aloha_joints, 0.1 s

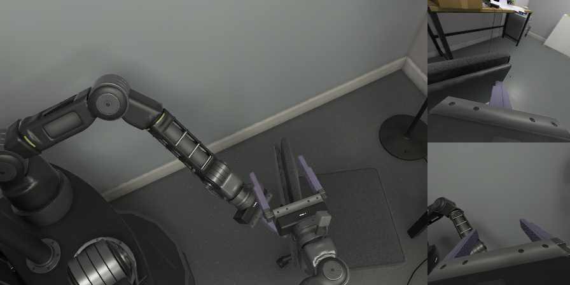R joints -82 -65 -88 97 1 66 91, 500 -311 908, 41 91 -7, 91 -41 -2, 110. L joints -26 76 18 83 125 6 4, 478 -368 627, 20 -77 -60, -97 -25 0, 0. Torso joints 363. Camera 128 -581 1859, 29 40 -87, 72 -69 -7
[-0.447, 1.324, 0.310, 1.446, 2.182, 0.112, 0.075, 0.00, -1.429, -1.140, -1.542, 1.694, 0.018, 1.152, 1.583, 1.00, 0.363]

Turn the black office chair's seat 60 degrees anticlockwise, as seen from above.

[-0.525, 1.254, 0.199, 1.559, 2.278, 0.217, 0.075, 0.36, -1.428, -1.139, -1.542, 1.695, 0.018, 1.152, 1.583, 1.00, 0.363]
